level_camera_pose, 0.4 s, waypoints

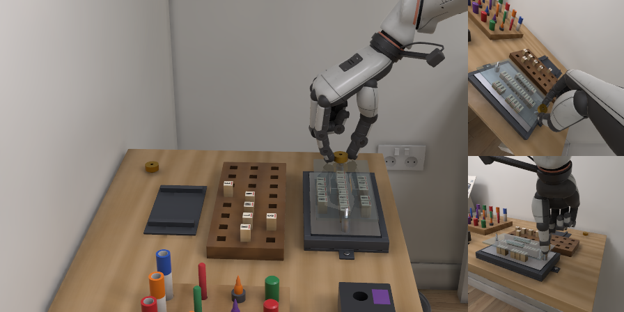R 187 564 1155, -1 100 1, -98 -1 -18, 10, tips 20 44 177, 22 88 179, 9 63 102, -14 58 90, -31 57 81. Base. Camera 642, -1 44 90, 100 2 0
R547641539499600501402499482010t500500500i500500500m500500500r500500500l500500500 B500500500

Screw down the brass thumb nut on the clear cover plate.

R547641539499600501402499482017t502495500i500505500m500500499
